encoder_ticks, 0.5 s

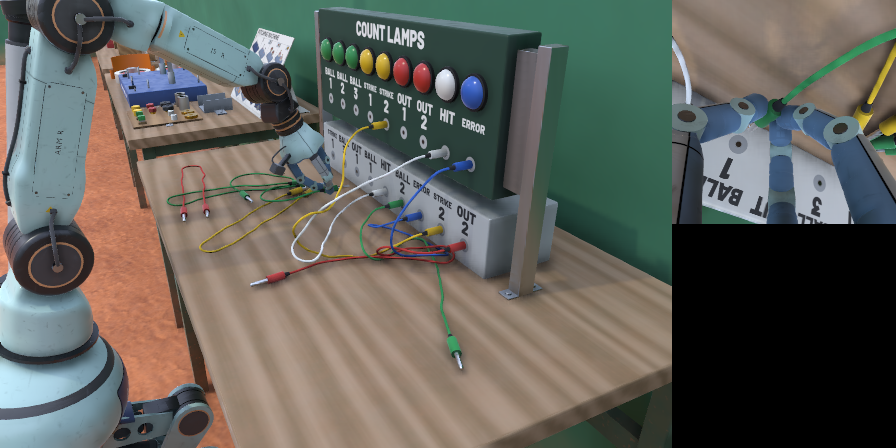R joints -13 -2 109 -16 35 -72, 515 76 46, 43 -2 -90, -7 100 -6, 5, tips 0 -22 145, 1 1 145, -7 1 147. Torso joints 18. Base. Camera 113 -923 473, 35 83 -43, 91 -41 -3
1903,2025,3292,1867,2450,1227,5,0,-22,145,1,1,145,-7,1,147,18,0,0,2048

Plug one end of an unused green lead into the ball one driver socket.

1908,2094,3199,1864,2454,1232,32,0,5,131,-29,-17,114,30,-17,113,18,0,0,2048
